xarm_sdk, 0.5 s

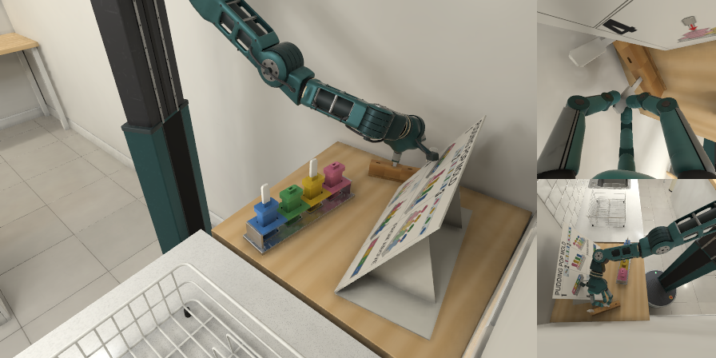R 648 8 1024, 2 65 -76, -92 -28 -27, 13, tips 0 -19 152, 7 4 147, -15 9 152. Base. Camera 599 -906 1549, -28 76 -59, 95 32 -5
arm.set_servo_cartesian([648.3, 8.0, 1024.2, -160.6, 36.5, -61.3])
arm.set_gripper_position(76)
arm.move_thumb(0.0, -19.3, 151.8)
arm.move_index(7.1, 4.1, 147.3)
arm.move_middle(-14.9, 8.6, 152.2)
base.move(0.0, 0.0, 0.0)

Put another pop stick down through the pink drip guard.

arm.set_servo_cartesian([642.7, 4.4, 1079.9, -150.6, 24.8, -47.1])
arm.set_gripper_position(2)
arm.move_thumb(0.0, -12.2, 149.1)
arm.move_index(7.1, 3.7, 147.2)
arm.move_middle(-4.3, 2.8, 147.2)
base.move(-0.1, 0.0, 0.0)
